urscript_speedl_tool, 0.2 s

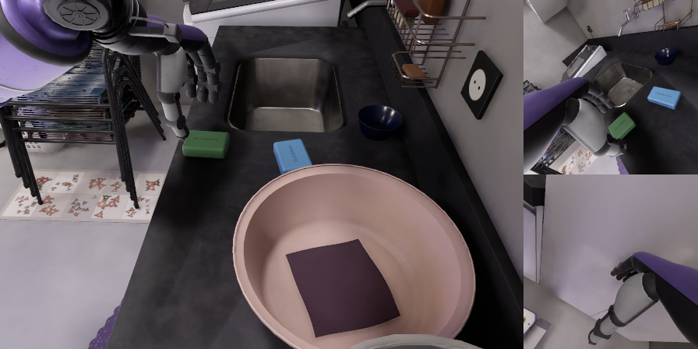R -406 657 -502, 0 100 0, 100 0 -6, 168, tips 26 -19 216, 37 182 218, 7 183 220, -22 184 213, -49 181 180. L -148 444 649, 8 100 0, -34 3 -94, 106, tips 27 -16 218, 37 -148 219, 7 -148 219, -22 -149 213, -48 -153 191. Camera 1508, -1 70 71, 100 1 0

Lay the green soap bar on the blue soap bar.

speedl(in_tool([0.000, 0.000, 0.000, 0.00, 0.00, 0.00]), a=5) # right
rq_move(0) # right
set_thumb([0.000, 0.000, 0.000]) # right
set_index([0.000, 0.000, 0.000]) # right
set_middle([0.000, 0.000, 0.000]) # right
set_ring([0.000, 0.000, 0.000]) # right
set_little([0.000, 0.000, 0.000]) # right
speedl(in_tool([-0.024, -0.069, 0.090, 0.04, 0.04, -0.65]), a=5) # left
rq_move(94) # left
set_thumb([0.000, 0.000, 0.000]) # left
set_index([0.000, 0.000, 0.000]) # left
set_middle([0.000, 0.000, 0.000]) # left
set_ring([0.000, 0.000, 0.000]) # left
set_little([0.000, 0.000, 0.000]) # left
